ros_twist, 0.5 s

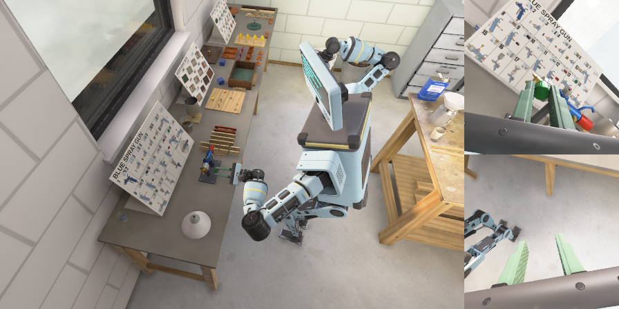R 268 -417 1162, 26 21 -94, 65 -76 1, 40. L 508 318 979, 96 28 0, 24 -84 49, 21. Base. Camera 115 937 2079, 27 -54 -79, -89 -45 1

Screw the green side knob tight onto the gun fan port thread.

right_twist: {linear: {x: 0.000, y: 0.000, z: 0.000}, angular: {x: 0.00, y: 0.00, z: 0.00}}
right_gripper: {position: 0.040}
left_twist: {linear: {x: 0.000, y: 0.000, z: 0.000}, angular: {x: 0.00, y: 0.00, z: 0.00}}
left_gripper: {position: 0.013}
cmd_vel: {linear: {x: -0.007, y: -0.106}, angular: {z: 0.000}}
